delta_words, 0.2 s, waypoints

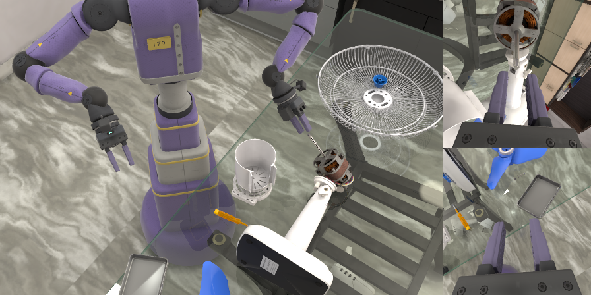R -256 968 715, 40 58 -71, -87 0 -49, 28. L 228 1062 910, 52 71 -48, 61 -70 -37, 20. Camera 1259, -1 78 62, 100 1 0

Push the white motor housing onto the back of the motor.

R right 0 tipaway 0 L right 5 down 5 near 3 tipaway 0
